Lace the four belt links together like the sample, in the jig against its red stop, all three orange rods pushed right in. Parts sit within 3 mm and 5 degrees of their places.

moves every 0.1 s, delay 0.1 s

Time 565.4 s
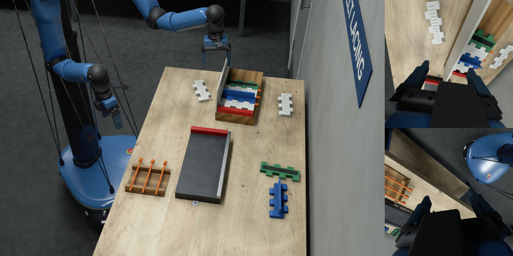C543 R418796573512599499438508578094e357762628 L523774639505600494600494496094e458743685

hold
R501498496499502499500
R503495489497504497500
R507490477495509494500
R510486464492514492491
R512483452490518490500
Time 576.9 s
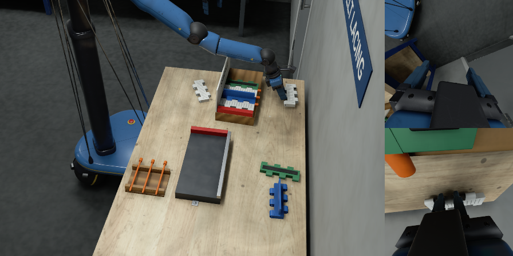C543 R603820643543590496508500600024e501751664 L527799807508600500573494568094e448768793

R478463518500488499500
R470462525500483500500
R464461530500480501500
R460464533501478501500
R459466534501477500500
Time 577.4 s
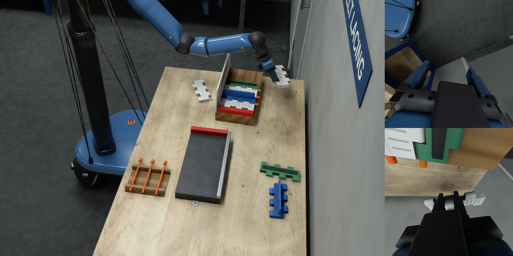C543 R589801654543590507483501599024e488766667 L526799807508600500573494568094e448768793

R461471532500478500500
R464476530500480501500
R473484523501484501500
R482491515501490500500
R491495507501495500500
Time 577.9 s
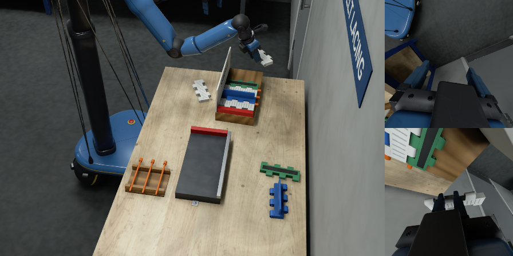C543 R570787670538590522448501586024e479773671 L526799807508600500573494568094e448768793

hold
hold
hold
hold
B499499501
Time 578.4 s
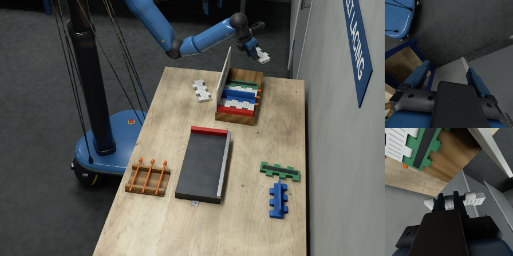C543 R567785672537590524445500583024e478773671 L526799807508600500573494568094e448768793

B498496501
B496493500
B493490499
B491486499
B490483500
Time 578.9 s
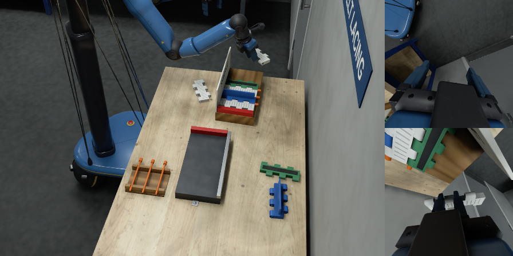C543 R567786668537590524445500583024e478773668 L526800803508600499573495568094e447768789

B488480500
B486478500
B485475499
B484473499
B482470499
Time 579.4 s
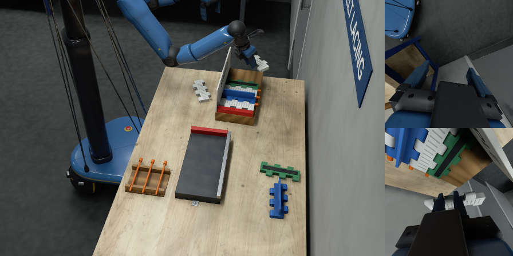C543 R564785654537590524445500583024e475773655 L523799789508600499573494568094e445768776

B480468500
B478465500
B477464499
B476462499
B475460499
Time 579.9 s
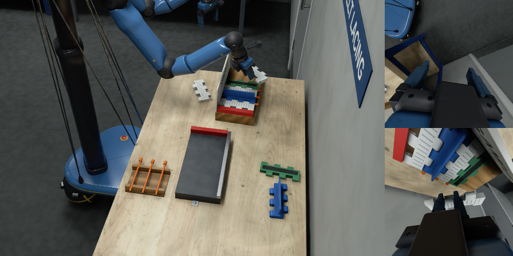C543 R559785631537590524445500583024e471773633 L519799767508600500573494568094e441768755

B474458499
B474457499
B473456499
B472455499
B471454499
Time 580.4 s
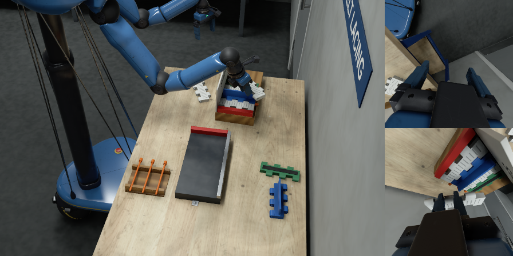C543 R554786604537590524445500584024e465773606 L514799739508600500573494568094e436768728

L499499500 B471453499
B471453499
B471453499
B471453499
B472453499
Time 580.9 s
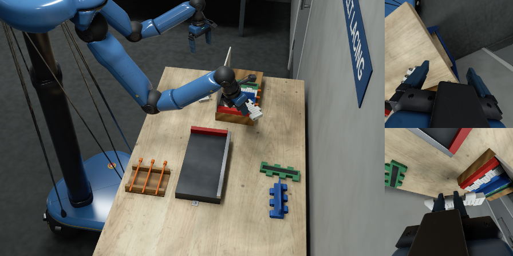C543 R547786573537590524446500584024e459773576 L508799709508600500573494568094e430768698

B472454499
B472454499
B472455499
B473456499
B473458499
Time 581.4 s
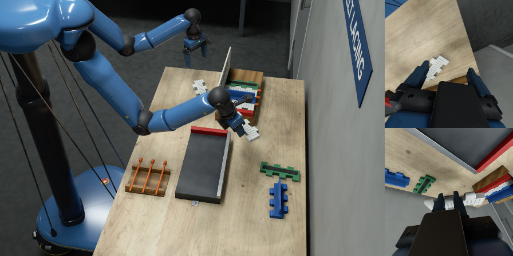C543 R541786543537590524446500584024e452773547 L502799679508600500574494567094e424768669

B475459500
B476461500
B477462499
B478464499
B479466499
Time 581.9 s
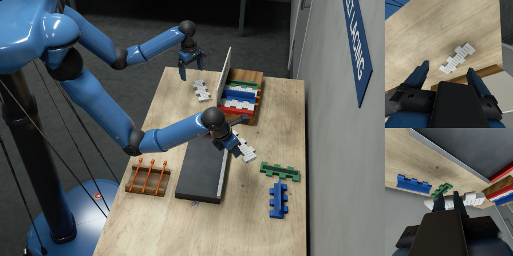C543 R535786518537590524446500584024e447773521 L497799654508600500574494567094e418768643

B481469499
B482472499
B484474500
B485476500
B487479500
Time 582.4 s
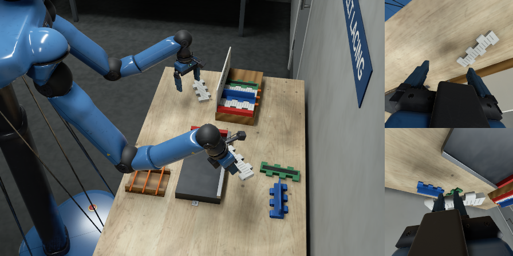C543 R531785499537590524446500584024e442773501 L493799635508600500574494567094e414768623

B489482499
B491485499
B493488500
B495491500
B496494500
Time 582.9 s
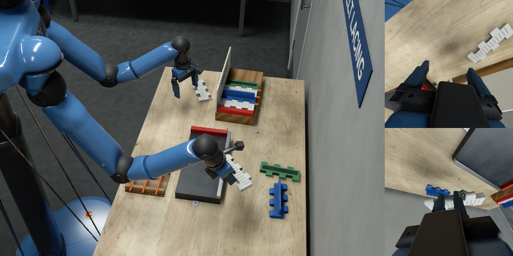C543 R529786488537590524446500584024e440773490 L491799624508600500574494567094e412768613

hold
hold
hold
hold
hold
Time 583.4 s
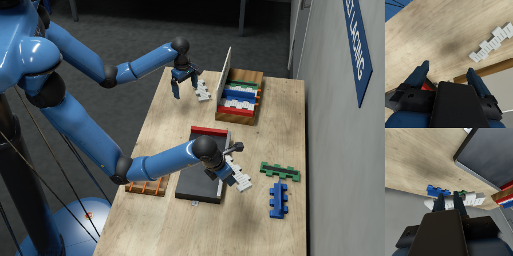C543 R528785487537590524446500584024e439773488 L490799624508600499574494567094e412768611

hold
R498499506500498500500
R496499515500495500500
R493501527500491500500
R491502539500487500500
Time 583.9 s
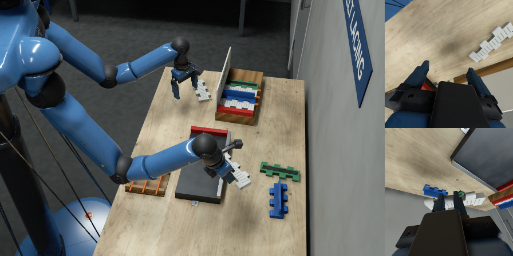C543 R527786492536590525442500582024e439774489 L490799623508600500574494567094e412768611

R489504548500484500500
R487507554501482500500
R485510556501482500500
R486512555501482500500
R486515554500482500500
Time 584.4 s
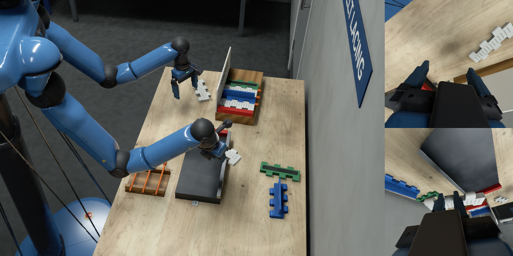C543 R521790520526590535420500560024e436776498 L490799624508600500574494567094e412768611

R486518553500482500500
R487521552501482500500
R487522550501483500500
R488521544501485499500
R490518536501488499500
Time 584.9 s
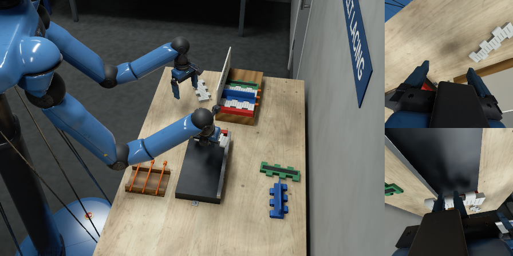C543 R513801548513590542404500530024e433777507 L490799624508600500574494567094e412768611

R493513525500491500500
R496508516500494500500
R498504508
hold
hold
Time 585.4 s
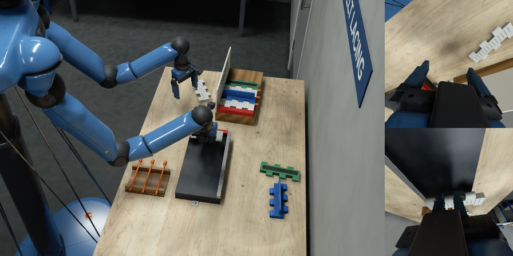C543 R511807559508590543402500518024e432777511 L490799624508600499574494567094e412768611

hold
hold
R500499499
R500499498
hold
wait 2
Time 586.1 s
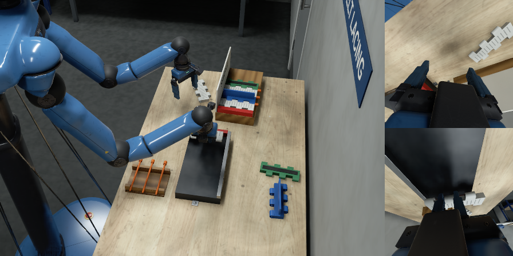C543 R511807558508590543402500518024e432777511 L490799624508600499574494567094e412768611

R501504499
R503510499
R505516498
R507518498500499500500
R506514498
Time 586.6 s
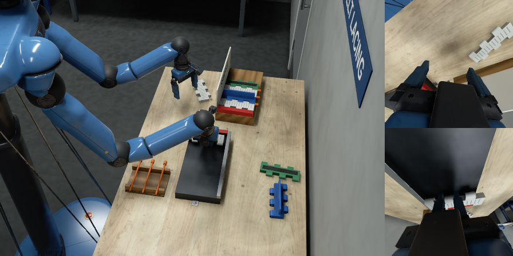C543 R512812557508590543402500518024e433777511 L490799624508600499574494567094e412768611

R505508499
R504504502
R502501504
R502499504
R501500504500500500512
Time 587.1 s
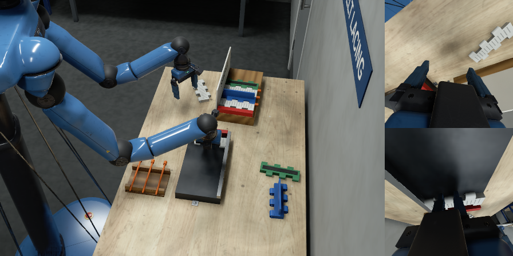C543 R515816558507590543401500517024e434776511 L490799624508600499574494567094e412768611

hold
hold
hold
hold
hold
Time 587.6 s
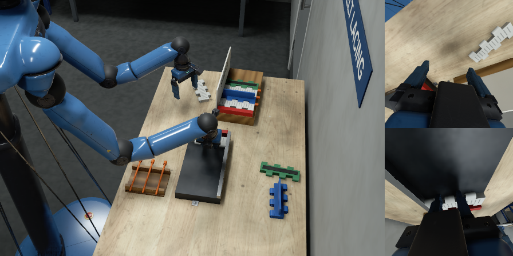C543 R515816559507590543401500517036e435776512 L490799624508600499574494567094e412768611

R500499500
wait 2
R500500500
hold
R500499500
R500496499
R500491498
R501486494499498501500
R504482489496494501500
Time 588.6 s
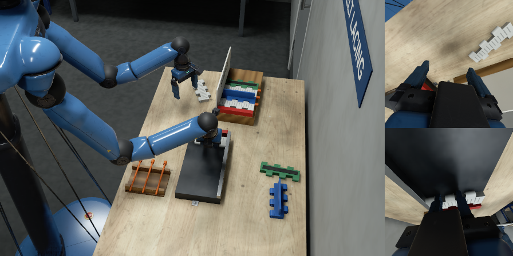C543 R515814558507590543401500517036e435776512 L490799624508600499574494567094e412768611

R510481481492488500500
R516484472488482500500
R523490463484476500500
R527494457481471498500
R530497455481470495500
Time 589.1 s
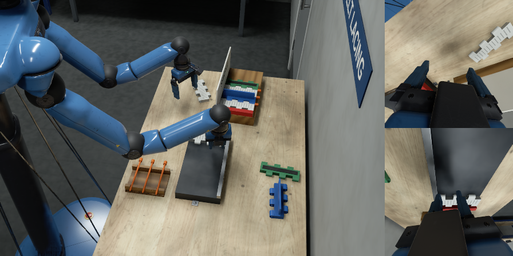C543 R522806546497596527401500489036e448767512 L490799624508600499574494567094e412768611

R531499455481470493500
R532502455481469491500
R533504456483469488500
R534506456485469486500
R536507457486469484500
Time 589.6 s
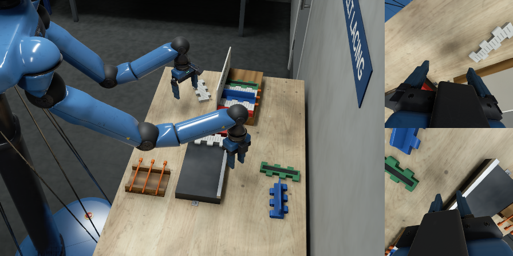C543 R540806521506600493423500436036e458758511 L490799624508600499574494567094e412768611

R537510459487470483500
R536512460489470482500
R532511465493472482500
R526510471495477484500
R519508480497484488500
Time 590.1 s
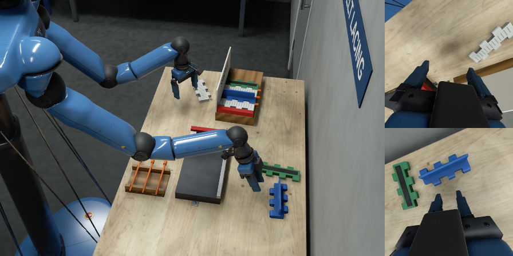C543 R559811500542590486469500405036e454763503 L490799624508600499574494567094e412768611

R512506488499489492500
R506502495
R502500499500499498500
hold
hold
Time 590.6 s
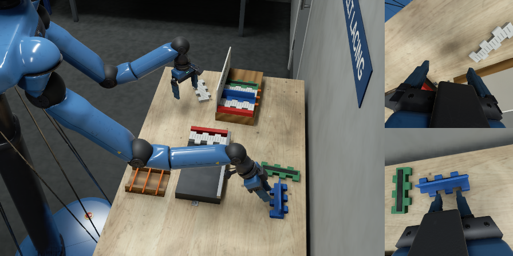C543 R565814493555583492486500401036e453764499 L490799624508600499574494567094e412768611

R502507500
R505514499500499500500
R507518499
R508520499500499500495
R506516499
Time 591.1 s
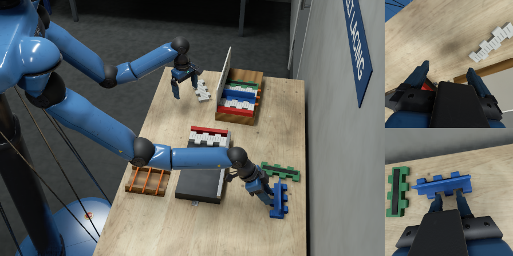C543 R567819493555583493487500401036e455762498 L490799624508600499574494567094e412768611

R503508500
R501503500
hold
hold
hold
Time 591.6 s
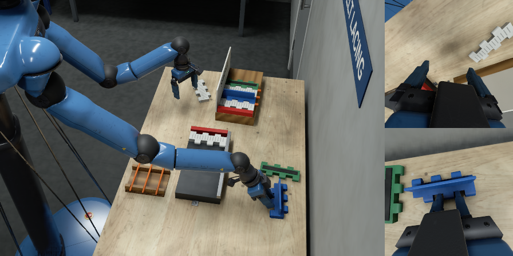C543 R569824493555583493488500401031e458759498 L490799624508600499574494567094e412768611

hold
hold
R499500500501500500483
hold
hold
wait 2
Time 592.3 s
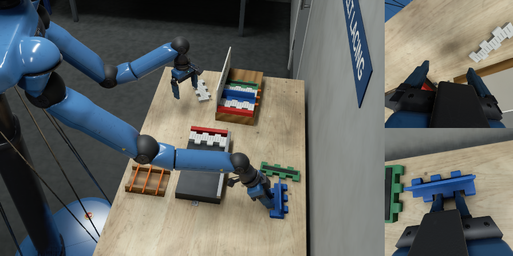C543 R569824493555583494488501401025e458759498 L490799624508600499574494567094e412768611

hold
R500497500
R500494500
R499488502500499499500
R496482504500496499500
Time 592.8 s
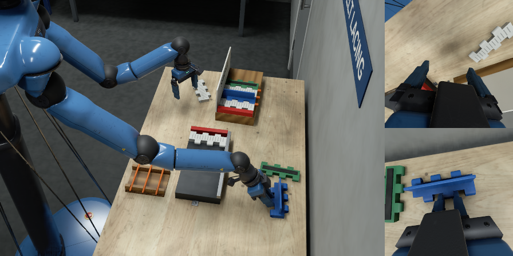C543 R569823493555583494488500401024e458759498 L490799624508600499574494567094e412768611

R489477510500491500500
R480475518500485500500
R470476527500478500500
R462479534500472500500
R457483538500468500500
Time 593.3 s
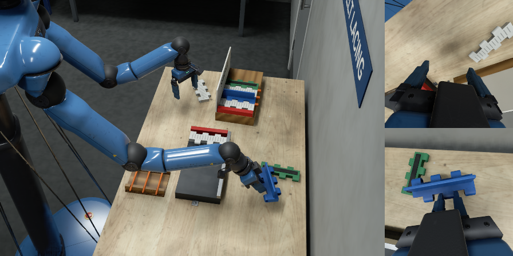C543 R558811503555583509516500401024e448768498 L490799624508600499574494567094e412768611

R454486540500465500500
R452490541501465500500
R451493541501465500500
R451496540501464500500
R450499540500464500500
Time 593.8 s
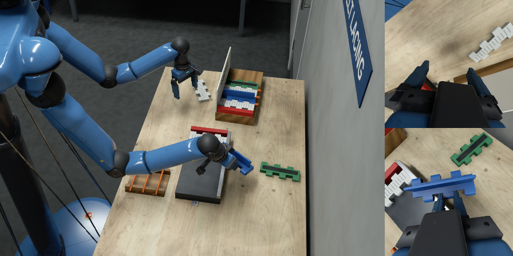C543 R532805524539583540572500431024e433778499 L490799624508600499574494567094e412768611

R452501537500467500500
R458503533501470501500
R467504526501476501500
R477504516501484500500
R487502509501491500500
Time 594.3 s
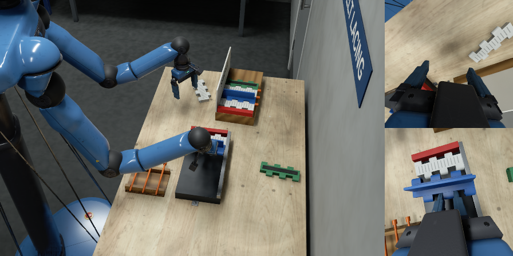C543 R510806541513583554597500478024e427781502 L490799624508600499574494567094e412768611

hold
hold
hold
R502506499
R504513499499500501500
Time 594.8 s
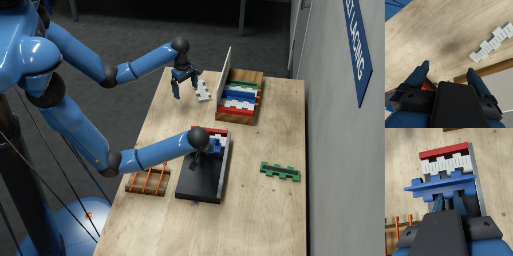C543 R508807542510583556598500483024e426781503 L490799624508600499574494567094e412768611

R506517498
R507517498
R506513499500501500500
R505507500
R503502504
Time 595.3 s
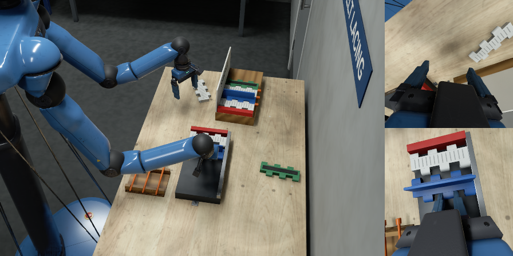C543 R512815542509583555598501482024e428780503 L490799624508600499574494567094e412768611

R503500507
R504500510
R504499511
R503499509
R503500506500500499512
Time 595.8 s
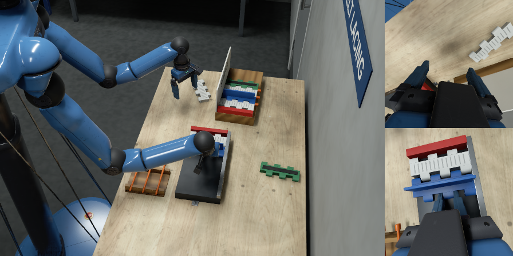C543 R512815546509583554598501482024e429779504 L490799623508600500574494567094e412768611

hold
hold
hold
hold
hold
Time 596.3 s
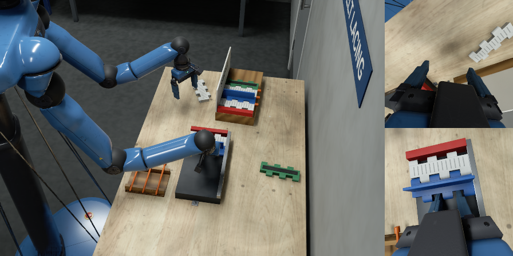C543 R513815547509583554598501482036e430779504 L490799624508600499574494567094e412768611

R499500500
hold
hold
hold
R500496500
R499492499
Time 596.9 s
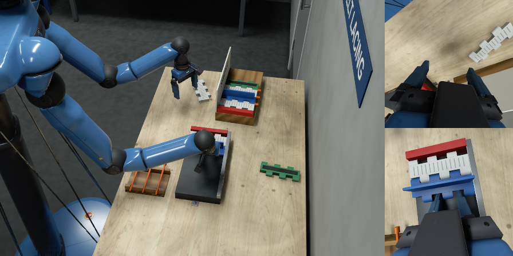C543 R513815547509583554598501482036e429779504 L490799624508600499574494567094e412768611

R497485498499502500500
R493479498497505499507
R487474502494509497500
R480471506492514496523
R471471510492520497500
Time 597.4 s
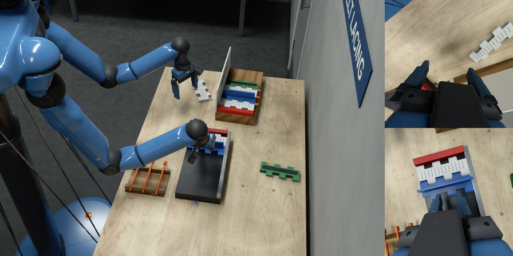C543 R509805547517586547596496472036e426781505 L490799623508600499574494567094e412768611

R464473513494524499538
R460476516499526501500
R459478517503527502517
R462483516505525502500
R467487514506522502500
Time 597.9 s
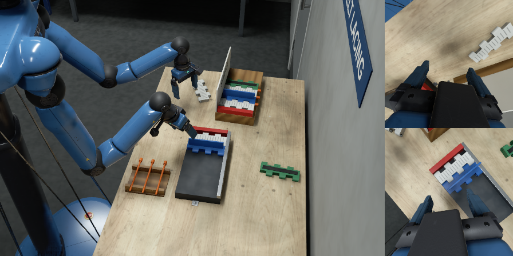C543 R488791555536588531573494432084e410785508 L490799624508600499574494567094e412768611

R476492511505516502500
R485496507503510501500
R493498503
R498499501501501500500
hold
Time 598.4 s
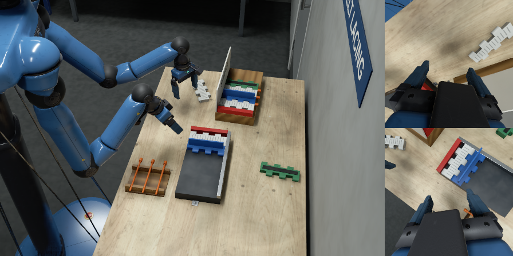C543 R479788559541587528556500417084e403787507 L490799624508600499574494567094e412768611

hold
B502502500
B506509500
B513518500
B519527500
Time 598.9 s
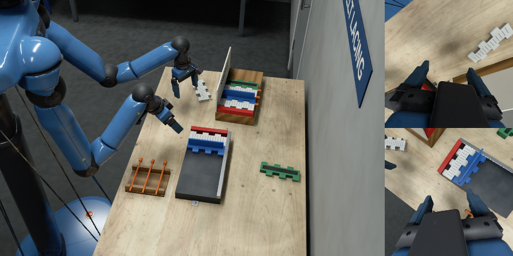C543 R480787561541586529556501417084e404787509 L491799625508600500574494567094e412768612

B525534500
B529540500
B531544500
B532545500
B532545500
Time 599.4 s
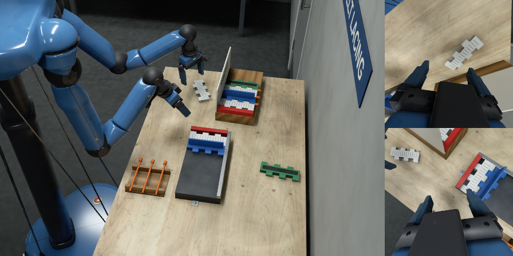C543 R487788586541587528556500417084e410787532 L499799651508600499574494567094e419768635

B531542500
B528539500
B524533500
B519526500
R499499497500500500500 B513518500
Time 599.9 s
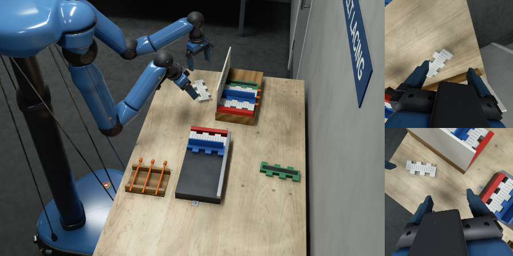C543 R495788612541587528556500417084e418787558 L506800677508600499574495567094e427768662

B507509500
hold
hold
hold
R499500500
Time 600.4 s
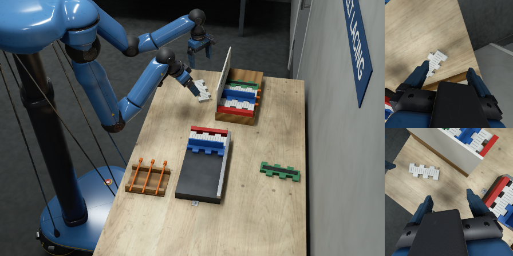C543 R496788615541587528556500417084e420787564 L507799680508600500574494567094e429768668

hold
hold
hold
hold
hold
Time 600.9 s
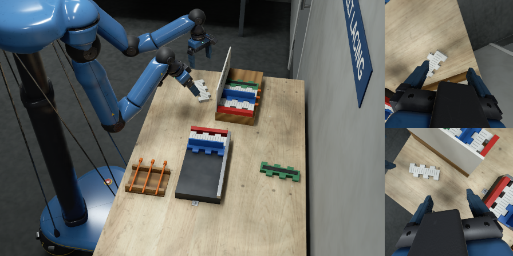C543 R496788616541587528556500417084e420787564 L507799681508600499574494567094e429768668

R500500500500499500500
R502502506500495500500
R504504514499490501500
R507509524499481501500
R510514534499472501500
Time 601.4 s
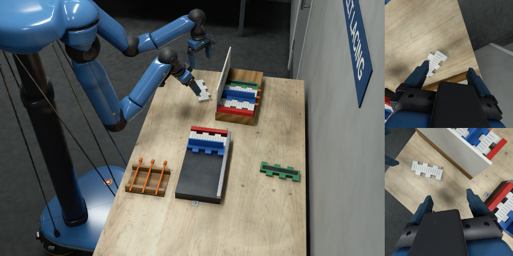C543 R497789620537587532565500424084e422786565 L507799680508600499574494567094e429768668

R512519540498466502500
R513523543497463502500
R513526545497462501500
R512529544498462501500
R511530540498464500500
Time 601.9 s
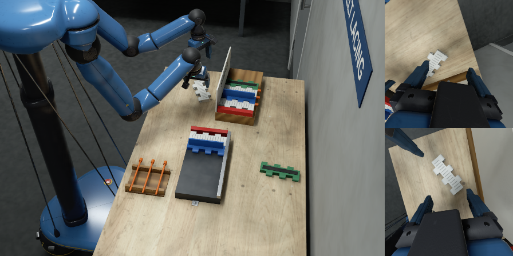C543 R504802643508590543598500481084e436781575 L507799680508600500574494567094e429768668

R510529534498468499500
R508522525499477499500
R505513515499486500500
R502506507499493500500
hold
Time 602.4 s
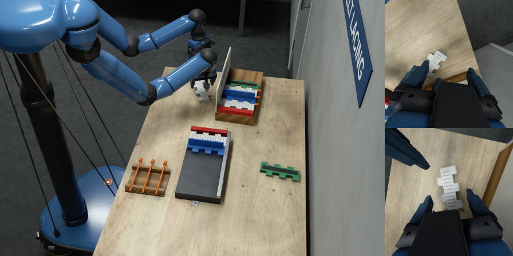C543 R508814657489591539597501525084e450772586 L507799680508600499574494567094e429768668

hold
hold
R500505501
R499510503500500499500
R499515504
